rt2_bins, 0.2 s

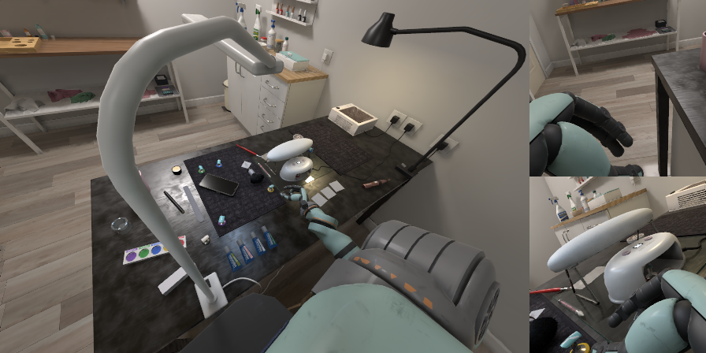R 372 -426 41, 86 31 -39, 34 -94 0, 10, tips 13 23 105, 13 56 106, 6 37 62. L 418 311 117, 10 -56 -82, -99 -17 0, 17, tips 13 -24 104, 20 -54 105, 6 -54 106. Base. Head -40 41. Camera 142 -55 577, 46 -49 -74, -64 -76 11

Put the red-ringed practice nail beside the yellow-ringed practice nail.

0 127 115 127 129 127 117 233 128 130 128 128 126 128 128 128 128 128 128 128 128 128 128 200 128 128 128 128 128 128 128 128 128 128 128 128 128 128
